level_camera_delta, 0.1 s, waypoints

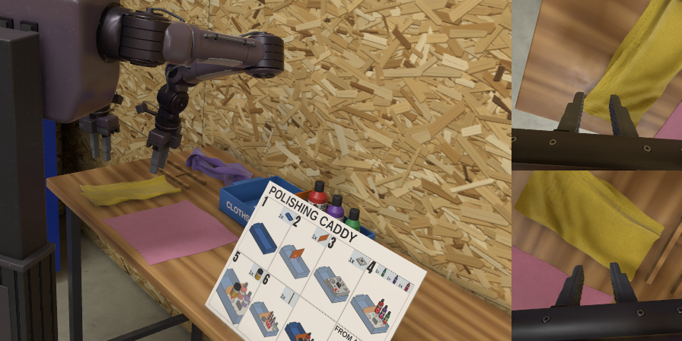R -211 749 1739, -18 98 6, 34 0 94, 33. L -377 751 1793, 7 100 -3, 84 -8 -54, 33. Base. Camera 846, 3 39 92, 100 -8 0

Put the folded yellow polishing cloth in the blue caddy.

R496501494501508502500 L507501502498484501503 B500500500
